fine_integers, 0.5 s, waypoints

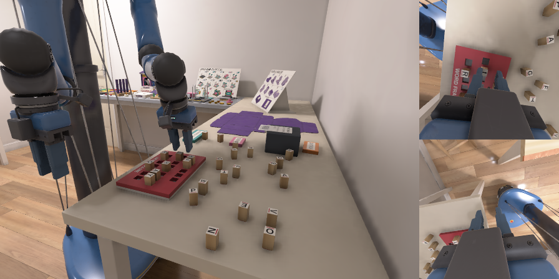R 308 -409 82, 0 0 -100, -100 -3 0, 30. L 458 -139 65, -2 29 -96, 100 7 0, 30. Base. Camera 752 -659 289, -35 88 -32, 93 38 2
30845,-40925,8249,22550,-21863,-16,2998,45849,-13869,6543,-19844,-21337,-2960,2998,0,0,0

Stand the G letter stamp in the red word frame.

30891,-40916,8238,22545,-21858,-19,2998,54609,-11674,5976,-17581,-25527,-523,2998,13,-17,-3
